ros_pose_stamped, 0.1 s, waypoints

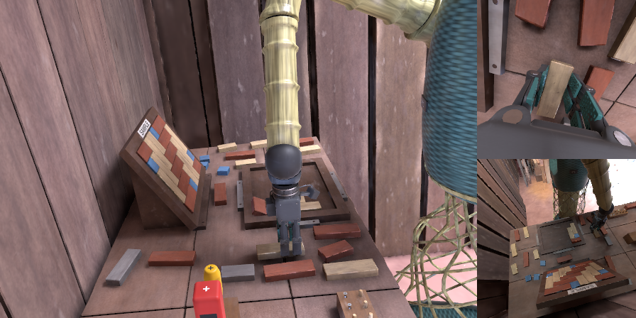R 522 187 35, -1 0 -100, -26 96 0, 39. Base. Camera 408 970 642, 25 -87 -42, -97 -23 -10
pose: {position: {x: 0.5220, y: 0.1872, z: 0.0350}, orientation: {x: 0.133, y: -0.991, z: 0.002, w: 0.005}}
gripper: {position: 0.0387}
base: {forward: 0.0000, left: 0.0000, turn_left: 0.000}

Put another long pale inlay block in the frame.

pose: {position: {x: 0.5255, y: 0.1738, z: 0.0764}, orientation: {x: 0.137, y: -0.991, z: 0.002, w: 0.004}}
gripper: {position: 0.0003}
